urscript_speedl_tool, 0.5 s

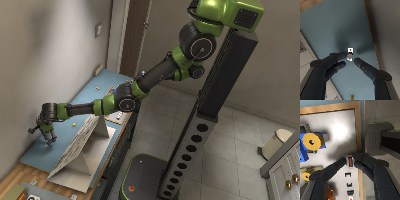R 56 977 1157, 0 100 0, 97 0 -25, 14, tips 0 -16 146, 12 14 146, -12 16 146. L -332 961 738, 7 100 -6, -77 9 63, 17, tips 0 17 145, 12 -16 147, -12 -16 147. Base. Camera 1021, 13 62 77, 98 -21 0

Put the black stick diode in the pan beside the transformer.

speedl(in_tool([0.000, 0.000, 0.000, 0.00, 0.00, 0.00]), a=5) # right
rq_move(223) # right
set_thumb([0.000, 0.000, 0.000]) # right
set_index([0.000, 0.018, 0.003]) # right
set_middle([0.000, 0.000, 0.000]) # right
speedl(in_tool([0.000, 0.000, 0.000, 0.00, 0.00, 0.00]), a=5) # left
rq_move(222) # left
set_thumb([0.000, 0.000, 0.000]) # left
set_index([0.000, 0.000, 0.000]) # left
set_middle([0.000, 0.000, 0.000]) # left
set_base([0.000, 0.000, 0.000])
